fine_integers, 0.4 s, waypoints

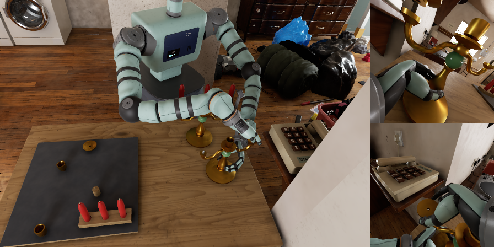R 615 -55 178, 8 61 -79, 99 -15 -1, 33, tips 12 8 104, 12 69 105, 5 38 53. L 585 -138 51, -14 -95 -26, -99 15 1, 32, tips 13 -15 105, 18 -59 105, 4 -60 105. Base. Camera 884 -623 790, -53 47 -71, 61 79 7
61523,-5454,17816,-19910,-17052,-6719,3295,1224,785,10427,1247,6883,10511,512,3797,5258,58489,-13781,5074,12794,-14773,9711,3170,1255,-1510,10450,1808,-5892,10518,368,-5988,10528,0,0,0

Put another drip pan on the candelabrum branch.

61559,-5476,17320,-19915,-17050,-6716,1877,1124,1685,10427,1388,6044,10441,512,3799,5250,58494,-13796,5054,12799,-14781,9712,1728,1554,-3610,9950,1709,-4648,10221,363,-5273,10355,-1,-4,0
